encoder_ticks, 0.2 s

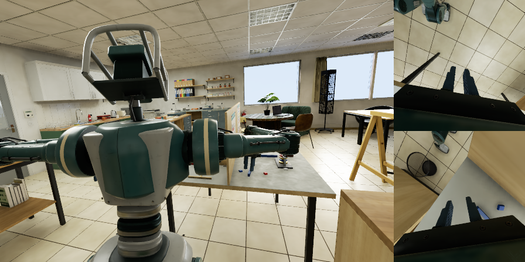R joints 74 67 -76 85 -88 92 67, 455 -415 87, -10 11 -99, 76 65 0, 32. L joints 72 95 -76 130 -92 86 37, 301 380 112, 0 0 -100, -2 100 0, 19. Torso joints 412. Base. Camera -491 -244 492, 98 11 -19, 10 -99 -7
2889,2815,1181,3018,1044,3092,2809,32,2868,3123,1179,3531,1003,3023,2474,19,412,0,0,2048

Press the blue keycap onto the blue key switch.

2903,2719,1185,2865,1018,3085,2864,32,2868,3123,1179,3531,1003,3023,2474,19,412,0,0,2048
